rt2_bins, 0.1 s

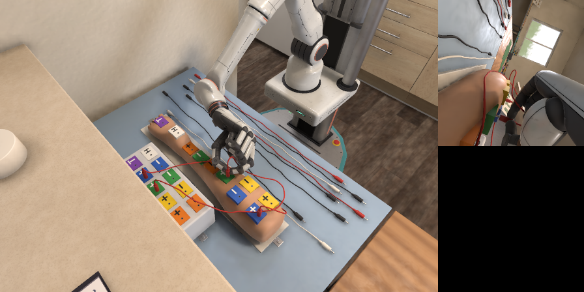R 700 209 140, 83 50 -25, -50 86 8, 0, tips 22 50 155, 26 75 159, 10 64 88, -15 62 79, -32 59 72. Base. Camera 1013 553 860, -39 -48 -79, -74 67 -3

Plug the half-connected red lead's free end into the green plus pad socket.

0 128 128 130 128 128 128 255 128 128 128 128 128 128 128 128 128 128 128 128 128 128 128 128 128 128
